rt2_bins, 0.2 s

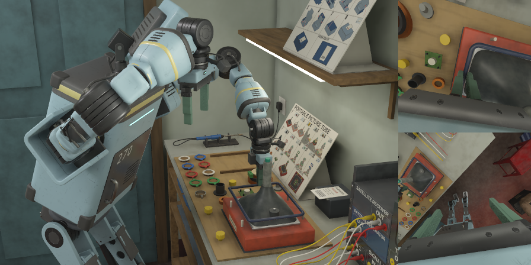R 403 -182 527, 0 0 -100, 0 -100 0, 110. L 468 291 121, 0 -1 -100, 54 -84 1, 9. Base. Camera 844 -1352 926, -33 88 -34, 94 34 -2

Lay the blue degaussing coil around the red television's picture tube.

0 128 128 128 128 128 128 0 131 130 119 133 131 126 255 128 128 128
